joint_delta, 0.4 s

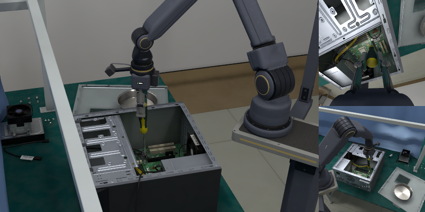R joints 31 37 54 117 -41 47 -153, 468 69 215, 0 0 -100, 35 -94 0, 25. Camera -169 1217 1068, 38 -75 -54, -88 -47 3

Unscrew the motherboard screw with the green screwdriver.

R468477439500547473693475
